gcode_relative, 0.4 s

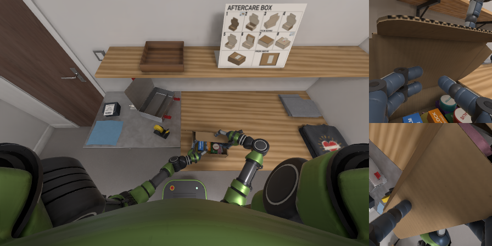R 396 -224 231, 26 47 -84, -66 -55 -51, 50, tips 0 -34 146, 12 33 146, -12 32 147. L 405 -125 176, 83 -56 4, -56 -83 0, 20, tips 0 19 145, 12 -19 147, -12 -18 146. Base. Head 0 60. Camera 96 0 967, 50 0 -87, 0 -100 0

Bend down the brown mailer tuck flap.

T1 G91 G1 X10.1 Y1.1 Z24.8 A0.0 B0.0 C0.0 S47.8
T1 M100 (index) 0.0 0.3 1.1
T2 G91 G1 X0.5 Y-0.2 Z-0.2 A0.0 B0.0 C0.0 S20.8
